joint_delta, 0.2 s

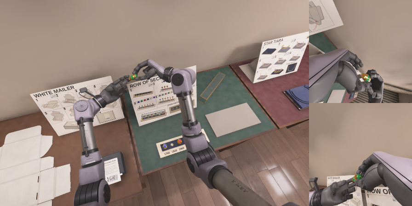R joints 31 -3 95 47 -67 24, 656 -69 384, 9 89 -45, 98 -1 19, 12, tips 15 33 124, 22 60 125, 5 60 125, -12 43 56, -28 40 51. L joints 32 -7 76 72 -62 65, 660 -18 362, 1 -92 40, -78 25 58, 47, tips 15 -16 124, 23 -78 126, 5 -78 126, -11 -40 66, -27 -38 59. Torso joints 581. Base. Head -17 60. Camera 223 -20 877, 47 -15 -87, -30 -96 0

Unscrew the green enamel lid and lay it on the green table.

R494516507490487525488t501509498i500493498m500498499r500499500l500499500 L489523504518496488501t500500500i500500500m500500500r500500500l500499499 B500500500
